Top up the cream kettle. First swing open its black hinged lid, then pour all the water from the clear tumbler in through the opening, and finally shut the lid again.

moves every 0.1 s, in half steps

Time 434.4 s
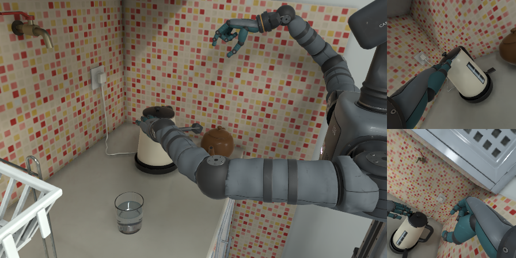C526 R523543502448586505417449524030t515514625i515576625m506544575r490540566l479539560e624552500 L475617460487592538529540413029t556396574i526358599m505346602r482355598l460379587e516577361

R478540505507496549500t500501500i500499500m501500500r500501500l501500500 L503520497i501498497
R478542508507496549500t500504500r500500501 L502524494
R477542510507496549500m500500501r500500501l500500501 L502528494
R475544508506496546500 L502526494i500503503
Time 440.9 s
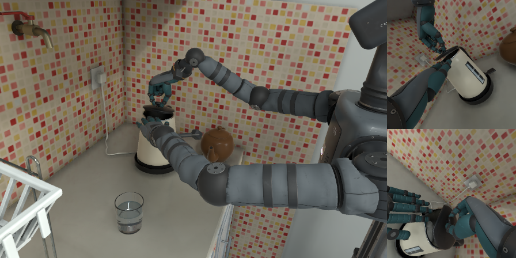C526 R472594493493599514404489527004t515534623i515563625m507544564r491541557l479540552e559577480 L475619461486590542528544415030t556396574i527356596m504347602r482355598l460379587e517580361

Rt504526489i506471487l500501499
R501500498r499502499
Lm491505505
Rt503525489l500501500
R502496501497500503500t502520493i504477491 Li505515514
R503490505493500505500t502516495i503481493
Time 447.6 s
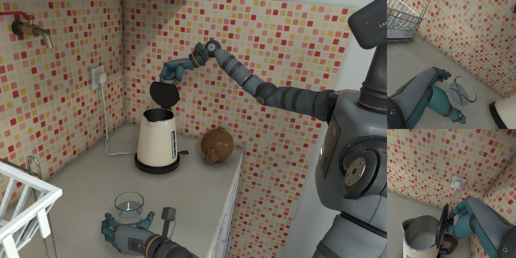C526 R477584510468591471409479536004t514534624i516562625m507545563r490543556l478542551e567575488 L465642401480527594598500521096t515512623i521394624m504394625r487393621l472396602e553620322

L496510540t500497501i500503501m500504500r500504500l500502501
L495506535
L496504527t500496501i500505501r500504500l500502501
L496500517t500494501m500499500r500503500l500502501
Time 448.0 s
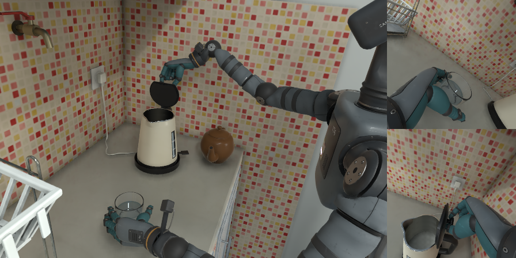C526 R477584510468590471409479536004t514534624i516562625m507545563r490543556l478542551e567575488 L464643409480528594598500521096t515508624i521399625m504397625r488398621l472398604e552622330

L498498509t500490502i500505501m500501500
L502498501t499500500i499500500m500503500
Lm500503500
Lt500504499i500499500
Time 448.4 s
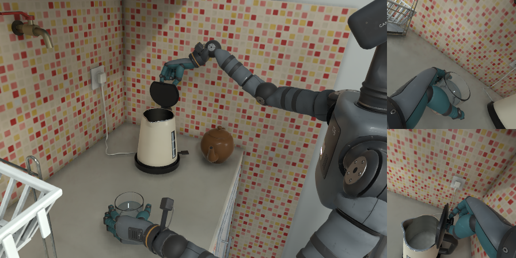C526 R477584510468590471409479536004t514534624i516562625m507545563r490543556l478542551e567575488 L463643410480528594598500521092t515506624i521400625m504399625r488399621l472400604e552623332

Lt500497500i500503500m500503500r500505500l500499499
Lt500490500i500509500m500508500r500510500l500503502
Lt500488500i500511500m500512500r500513500l500505502
Lt500489500i500510500m500512500r500513500
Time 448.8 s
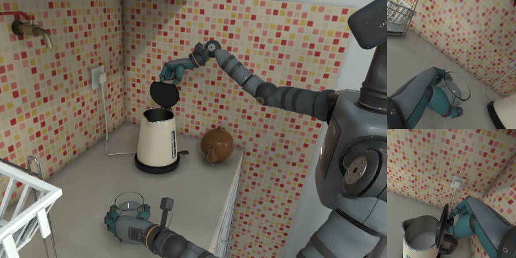C526 R477584510468590471409479536004t514534624i516562625m507545563r490543556l478542551e567575488 L463643410480528594598500521072t515496625i521409626m504409625r488409621l472403606e552623332

Lt500489500i500511500m500512500r500513500l500506503
Lt499500500i500511500m500512500r500499500l500508503
Lt500490500i500501500m500500499r500501500l500509503
Lt501475498i500504500m500500499r500502500
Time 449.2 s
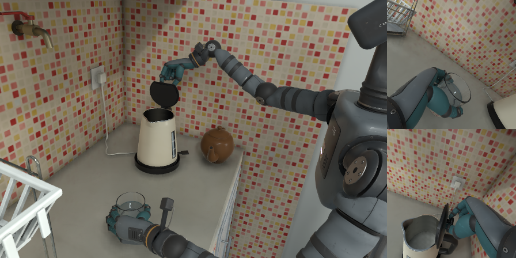C526 R477584510468590471409479536004t514534624i516562625m507545563r490543556l478542551e567575488 L463643410480528594598500521067t515496624i521415626m504414625r487412621l472412609e552623332

Lt502462495i500509500m500503499r500504500
Li500513499m500507499r500505500
Lt502466494i500517499m500510499l501501500
L500490497t501467494m500511499
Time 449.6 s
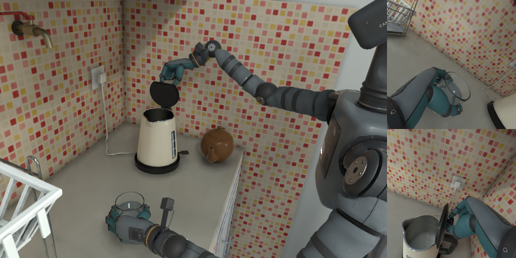C526 R477584510468590471409479536004t514534624i516562625m507545563r490543556l478542551e567575488 L463643410480528594598500521064t516492624i521413625m504413625r487411621l472413609e552623332

L501482498i500516499
L501468498l500502500
Rt506507498i500493498 L501460498502500501500m501510499
L503466497
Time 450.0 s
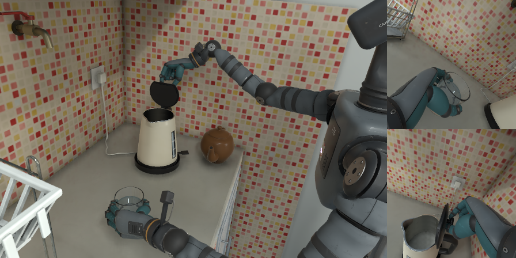C526 R477584510469591471409480536004t514534624i515561625m507545563r490543556l478542551e567575488 L463637410480528594598500521064t515492624i520414625m504413625r487411621l472414609e554624334

L503478497
hold
hold
L503496497
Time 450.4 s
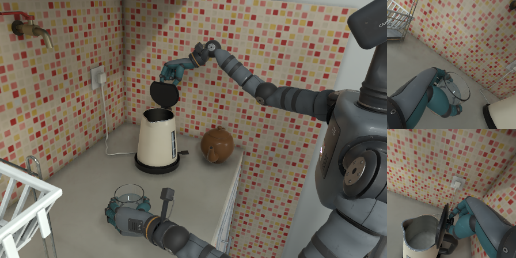C526 R477584510468591471409479536004t514534624i515562625m507545563r490543556l478542551e567575488 L463636409480527594598500521064t515492624i520414625m504413625r487411621l472414609e554624334

hold
L501494498
L499486507500504500500r501506500l500503501
L496474517500512500500
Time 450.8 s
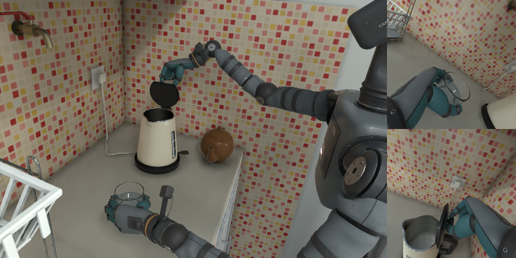C526 R477584510468591471409479536004t514534624i515562625m507545563r490543556l478542551e567575488 L463634411482527595598500518064t515492624i520414625m504413625r487411621l472414609e553624334

L492458529500520500500
L487442541500524500500
L483432553500526500500l500501500
L482430563500524500500e422442527
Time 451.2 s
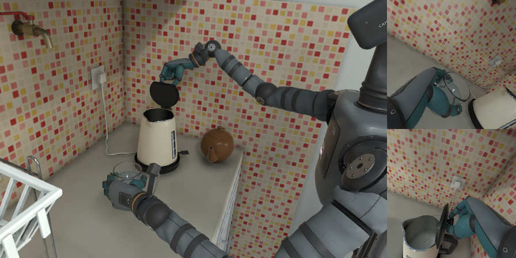C526 R477584510468591472409479536004t514533624i515561625m507545563r490543556l478542551e567575488 L460622422500527596600500500064t515493624i520414625m504413625r487411621l472414609e539614333

L482434570500516500500e440454549
L484440577e459468570
L485448585500496500500
L483454587499490502500
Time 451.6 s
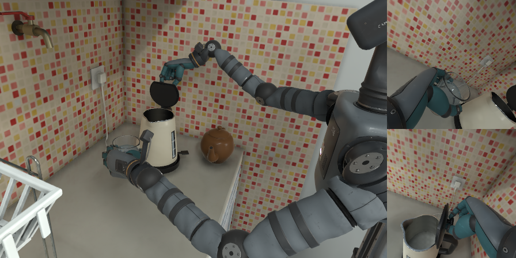C526 R477584510468591472409479536004t514533624i515561625m507545563r490543556l478542551e567575488 L456611440503528596600500497064t515493624i520414625m504413625r487411621l472414609e529607346

L483456587499488502500
L486456584500486503500l501502500
L494460577496488505500
L501462568491492511500e495454573
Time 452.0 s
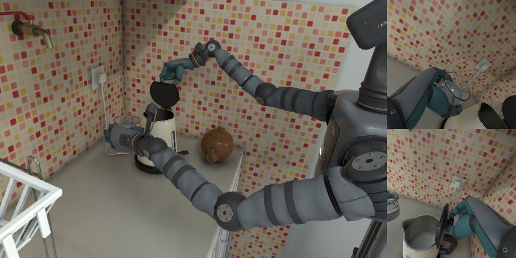C526 R477584510468590471409479536004t514533624i515561625m507545563r490543556l478542551e567575488 L452602459494530595600503505064t515493624i521414625m504413625r487411621l472414609e528601366

L511462556485494519500l500503501e494456552
L521464548480496522500e496458540
R502498494 L526464544476498527500e497460536
L528466541473500530500e495458532
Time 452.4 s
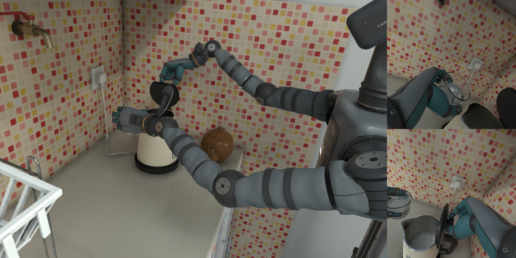C526 R477584510469591471409479536004t514533624i515561625m507545563r490543556l478542551e567575488 L455596471486543589597522505064t515493624i521414625m504413625r487411621l472414609e527593375

L528468535470500530500l501501500e494456529
L521474528469500532500t502464493i500518498m500512498r500505500e494454526
L516482518469504534500e492454519
L509490508469504534500e493458512
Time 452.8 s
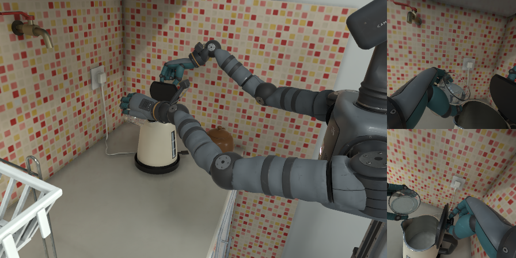C526 R477584510469591471409480536005t514533624i515561625m507545563r490543556l478542551e567575488 L459592477474558577589545496064t516493624i520414625m504413625r487411621l472414609e525584379

L506492499469504534500e492462509
L504494498469506534500e494462511
L504490498468506536500e496460512
L507488501468506536500e499462517
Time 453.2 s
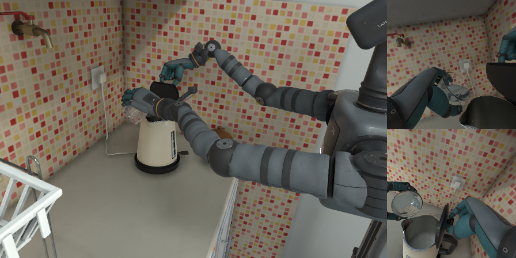C526 R477584510468590471409479536005t514533624i515561625m507545563r490543556l478542551e567575488 L458592477460566563574564479064t516493624i520414625m504414625r487412621l473414609e523577379

L510488500468506536500e503474515
L512488502470504537500e507482516
L513490503470504537500e510492519
L513490506471506536500
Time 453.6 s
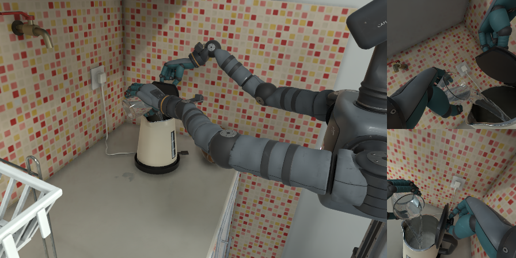C526 R477584510468591471409479536005t514533624i515561625m507545563r490543556l478542551e567575488 L459590479443566549553575460064t517493624i520414625m504414625r487412621l473414609e523572381

L516492505471506536500
L516492505471506539500
L518492507471506539500
L518490507473504537500
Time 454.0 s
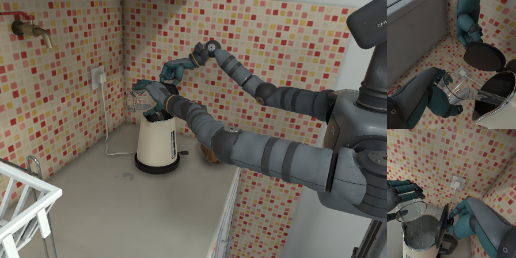C526 R477584510468590471409479536005t514533624i515561625m507545563r490543556l478542551e567575488 L461588481428557538529576441064t517493624i520414625m504414625r487412621l473414609e524571383

L519490505478504534500e510506516
L516490503482504529500e510514510
L511494499486504520500e507512511
L507496498491502511500e508508509
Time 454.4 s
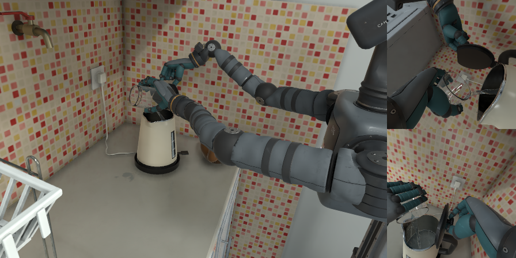C526 R477584510468590471409479536005t514533624i515561625m507545563r490543556l478542551e567575488 L463587482419547534513571431064t518493624i520414625m504414625r487412621l473414609e525573384

hold
hold
hold
hold
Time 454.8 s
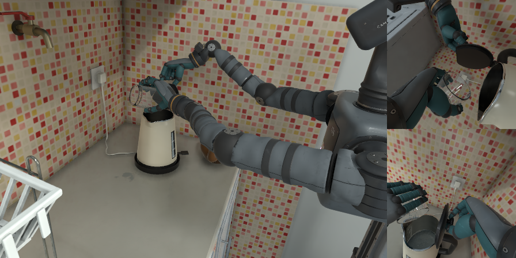C526 R477584510468590471409479536005t514533624i515561625m507545563r490543556l478542551e567575488 L463587483418547533513571431064t518493624i520414625m504414625r487412621l473414609e526573384

hold
hold
hold
L503496493501500498500
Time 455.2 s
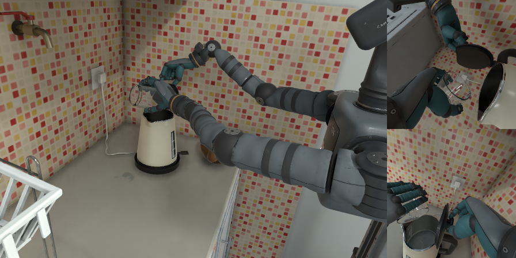C526 R477584510468590471409479536005t514533624i515561625m507545563r490543556l478542551e567575488 L463587483418547533513571431064t518493624i520414625m504414625r487412621l473414609e525573384

L502498491506500492500
L496500489514498483500
L490504484524494468500
L485508480532492454500
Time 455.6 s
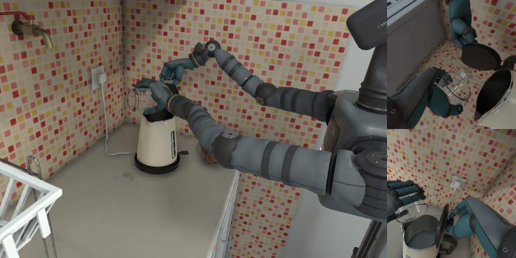C526 R477584510468590471409479536005t514533624i515561625m507545563r490543556l478542551e567575488 L462588481427557539528576442064t517493624i520414625m504414625r487412621l473414609e525574383

L485508477537492448500e500506500
L486506479541494446500e497500497
L491506480544494446500e494494495
L492506481544492446500e495494496
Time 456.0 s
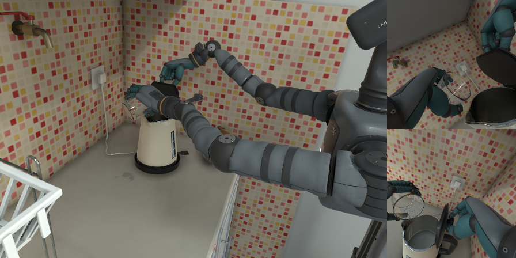C526 R477584510468590471409479536005t514533624i515561625m507545563r490543556l478542551e567575488 L459591478451567556563571469064t517493624i520414625m504414625r487412621l473414609e524575381

L495500483543492447500e497494495
L497500485544492448500e497500497
L498502483546492450500e496504492
L498506480547492448500
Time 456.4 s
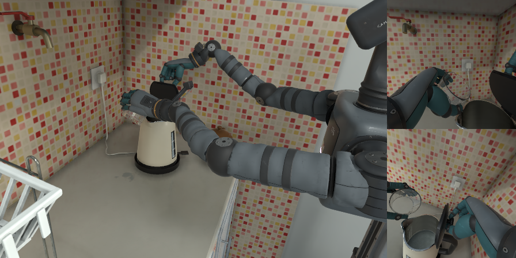C526 R477584510468590471409479536005t514533624i515561625m507545563r490543556l478542551e567575488 L458592476473559576588547495064t517493624i520414625m504414625r487412621l473414609e522575377

L488518464547494448500
L477534445546498450500
L471546425543498453500
L475550413538498459500
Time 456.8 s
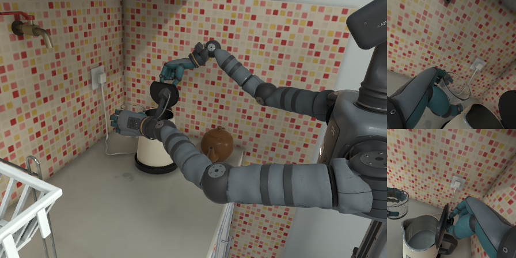C526 R477584510468590471409479536005t514533624i515561625m507545563r490543556l478542551e567575488 L453599465489536593599511508064t517493624i520414625m504414625r487412621l473414609e520584367

L490554404527498473500
L508552401516496487500
L522552400507492495500
L528554399501492498500e530554416
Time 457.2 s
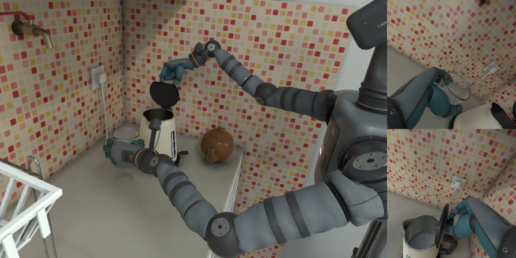C526 R477584510468591471409479536004t514533624i515561625m507545563r490543556l478542551e567575488 L455611443488527596599500513064t517493624i520414625m504414625r487412621l473414609e523599348

L529554397500492500500e536544418
L528554399499494502500
L525556409499494502500
L523560421500494500500
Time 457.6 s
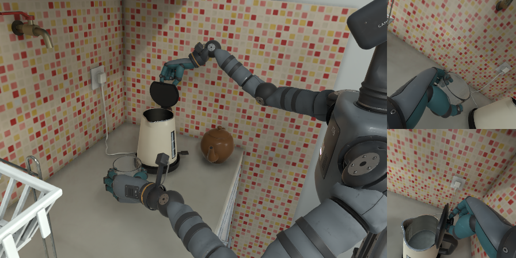C526 R477584510468590471409479536004t514533624i515561625m507545563r490543556l478542551e567575488 L460623422482527595598500518064t517493624i520414625m504414625r487412621l473414609e533608330

L520562434500496500500t502463494i500519499l500502500
L517562441
L514558454500498500500
L509552466
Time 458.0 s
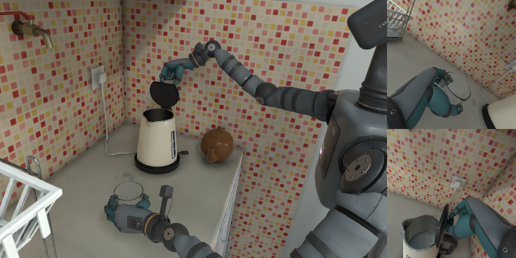C526 R477584510468590471409479536004t514533624i515561625m507545563r490543556l478542551e567575488 L463637411481527594598500520064t517493624i520414625m504414625r487412621l472415609e544615325

L507540482500498500500
L503528493
L503516500
L501506498
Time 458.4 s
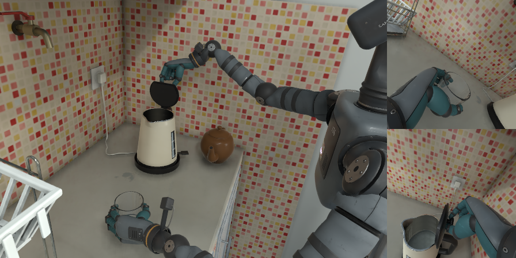C526 R477584510468590471409479536004t514533624i515561625m507545563r490543556l478542551e567575488 L463643410480527594598500521064t517493624i520414625m504414625r487412621l472415609e547619327

hold
hold
hold
hold
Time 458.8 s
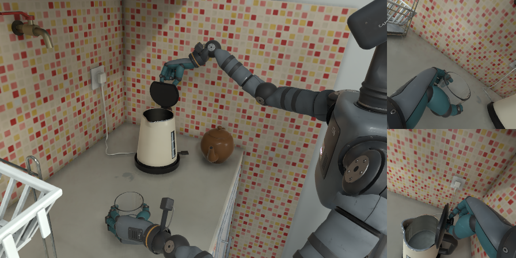C526 R477584510468590471409479536004t514533624i515561625m507545563r490543556l478542551e567575488 L463643409480527594598500521064t517493624i520414625m504414625r487412621l472415609e547619327

hold
hold
hold
hold
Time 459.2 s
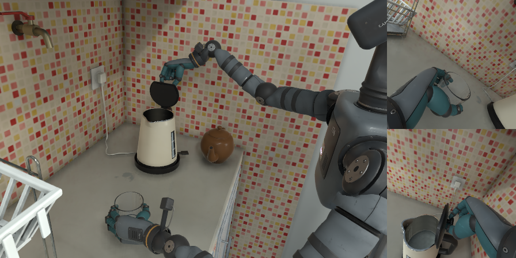C526 R477584510468590471409479536004t514533624i515561625m507545563r490543556l478542551e567575488 L463643410480527594598500521064t517493624i520414625m504414625r487412621l472415609e547619327

hold
hold
hold
R500498490504500498500 L503500497t501477498i500512500m500507500r500503500
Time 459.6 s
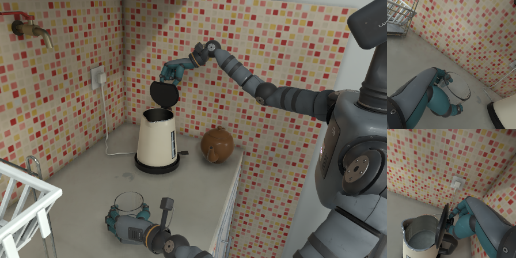C526 R477584510469591472409479536004t514533624i515561625m507545563r490543556l478542551e567575488 L463643409480527594598500521064t517493624i520414625m504414625r487412621l472415609e547619327

R498500480509500495500t505506498i500495498 Lt500496500i500502500m500501500r500501500l500501500
R494502467515500491500t505505499 Lt500501500i500499500m500499500r500499500l500499500
R490506458520500488500i500496499 L501498498t500501500i500498500m500498500r500498500
R488512454525500485500 Lt500501500i500498500m500498500r500497500l500497500
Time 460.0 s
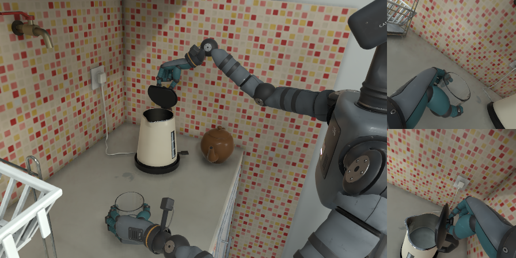C526 R475585504476596484407482532004t513534624i515562625m507545563r490543556l478542551e565575487 L463643410480527594598500521069t516496624i520412625m503412625r487410621l472414609e547619327

R487520453527500486500t506504499 Lt501501500i500497500m500497500r500497500l500497500
R487526456527500486500 Lt500507500i500493500m500493500r500493500l500494499
R490530461527500483500m500500501r500500501 Lt499513499i501489500m500488500r500488500l500491497
R491532467525500485500 Lt499516498i501489500m501485500r501486500l500488495
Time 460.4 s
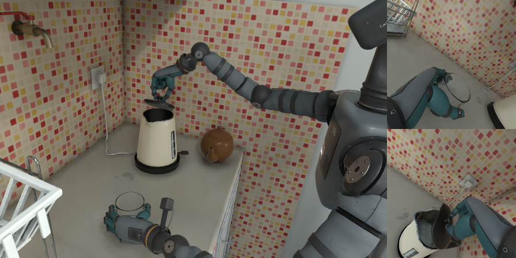C526 R472590495488599505405487528006t514532624i515563625m507545563r490542556l478542551e561576483 L463643409480527594598500521088t516505624i521403625m503402626r487400622l472406607e547619327

R491534472524500486500 L503500497i501492500l500489495
R495530478520500488500 L505498491t499505499i500494499l500492496
R495524483518500491500t502506499l501499501 L507494482
R499518489512502494500t501506499i500496499 L510490469
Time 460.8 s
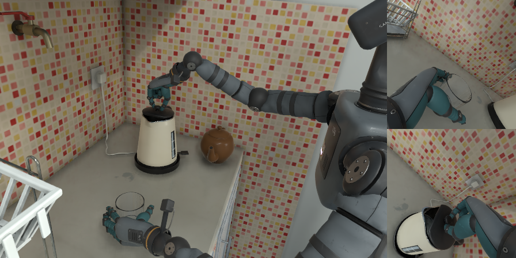C526 R471597492496598520404491527007t517531624i515561625m507545564r490542557l478541552e558578479 L464642407480527594598500521096t515513623i521396625m504394625r488393622l472396602e547618325

R501514493508502496500 L511486458
R501514496 L511480452
R500518497 L510476449
R501522498 L510466446
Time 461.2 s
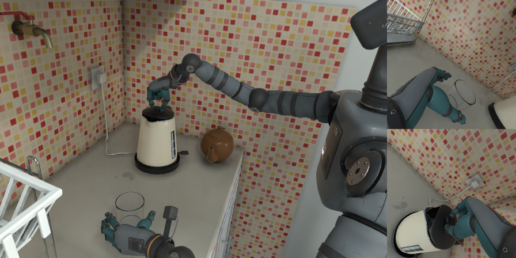C526 R471597491497597523404491527006t515532624i515562625m507545564r490542557l479541552e558578478 L466637396480527594598500521096t515513623i521396625m504394625r488393622l472396602e550615316

R501526498 L511458445
R500524500t500506498i501493498 L512454448
L511454452
R500524503 L506464464
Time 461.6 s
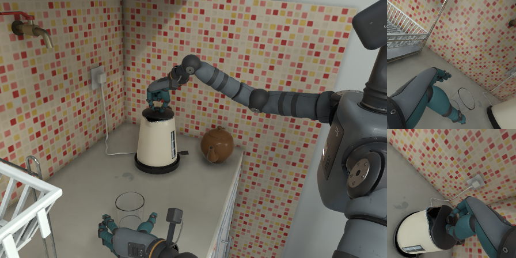C526 R471598491497597523404491527006t513532623i515563625m507545564r490542557l479541552e557578478 L469627384480528594598500521096t515513623i521396625m504394625r488393622l472396602e552606303

L505476478
L503488493
hold
hold
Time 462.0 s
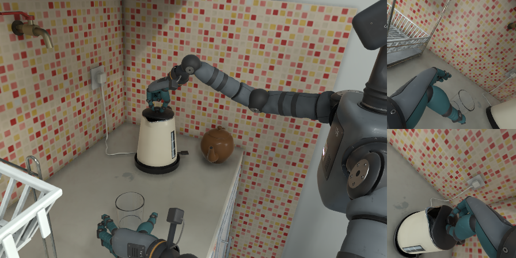C526 R471598491497597523404491527007t512532623i515562625m507545564r490542557l479541552e557578477 L469625382480527594598500521096t515513623i521396625m504394625r488393622l472396602e552603300

hold
hold
L499500504
L498500506
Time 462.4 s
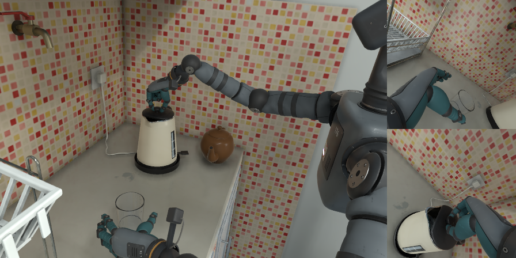C526 R471598491498597523404491527007t512532623i515562625m507545564r490542557l479541552e557578477 L469625382480527594598500521096t515513623i521396625m504394625r488393622l472396602e552603300

hold
hold
L502500504
hold
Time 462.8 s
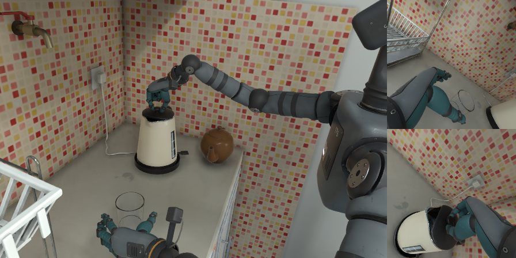C526 R471598491498597523404491527007t512532623i515562625m507545564r490542557l479541552e557578477 L469626383480527594598500521096t515513623i521396625m504394625r488393622l472396602e552603301

hold
R503510505t503505500i501495499
R503500505t501501500i500499500
R502498504t500499500i500501500
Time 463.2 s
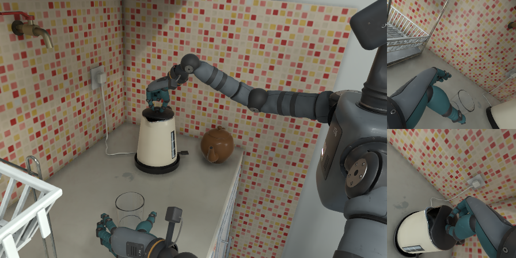C526 R471598491498597522404492527008t513531624i515562625m507545564r490542557l479541552e557578478 L468626383480527594598500521096t515513623i521396625m504394625r488393622l472396602e552603301

Rt499499499i500502500
R506500502t499499500i499503500
R506498502t500498500i500503500
R504492501t500493500i500507500m500500502r500499502l500499501
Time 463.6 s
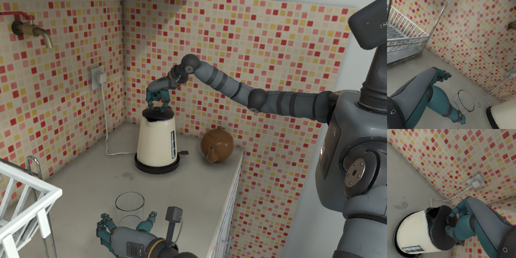C526 R471598491498597522404492527011t512528624i515565625m507545564r490542557l479541552e558578478 L469626383480527594598500521096t515513623i521396625m504394625r488393622l472396602e552603300

R504484501t501486500i500512500m500501504r500499505l500499504
R506470499t502483501i500516500m500500506r500499504l500499503e496478502
R511460496t502481501i500518500m499500506
R526454493t501482501i500518500m499499505r500500502l500500502
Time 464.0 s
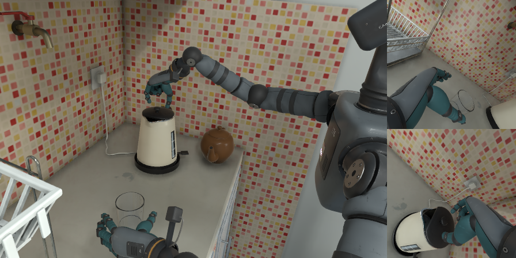C526 R472591491498597522404491527040t514509625i515584626m506545571r490541561l478540555e557575479 L469626383480527594598500521096t515513623i521396625m504394625r488393622l472396602e552603300

R543450488t501482500i500518500m500499504
R557448484t501482499i500517499m500499503r500500502
R564448482i500512498r500500502l501500502
R565452480r500500502
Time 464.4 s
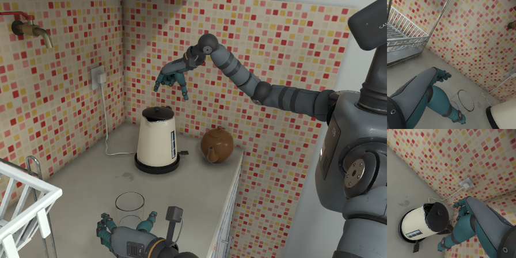C526 R484580487497597523404491527069t515489623i515604624m506544574r490541564l478540558e561573483 L469626383480527594598500521096t515513623i521396625m504394625r488393622l472396602e552603300

R559454481
R544466487r500499501l500500501
R529478493r500499501
R514490496l500499501
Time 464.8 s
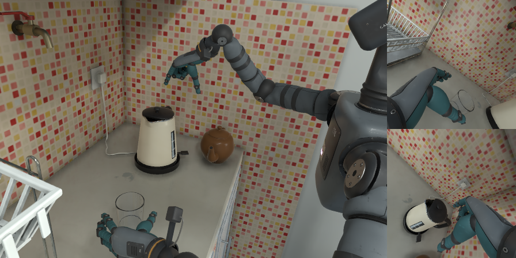C526 R493573485497597523404491527071t515488623i515605624m506544574r490540566l478540559e564572486 L469626383480527594598500521096t515513623i521396625m504394625r488393622l472396602e552603300

R507496498
hold
hold
hold
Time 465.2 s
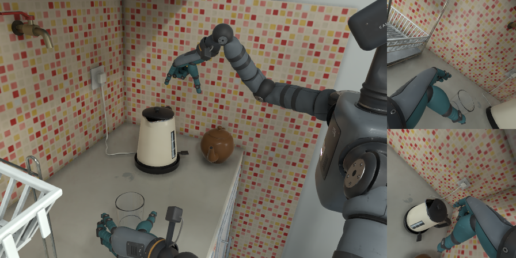C526 R493573485498597522404491527071t515488623i515605624m506544574r490540566l478539559e564572486 L469626383480527594598500521096t515513623i521396625m504394625r488393622l472396602e552603300

hold
R503500503
hold
hold
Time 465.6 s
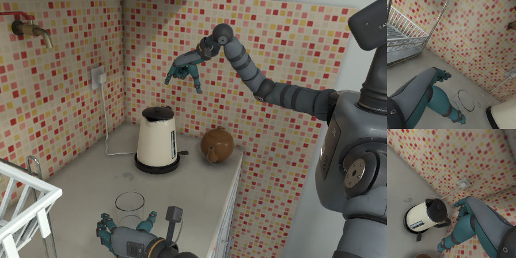C526 R493573485498597522404491527071t515488623i515605624m506544574r490540566l478539559e564572486 L469626383480527594598500521096t515513623i521396625m504394625r488393622l472396602e552603300

hold
hold
hold
hold
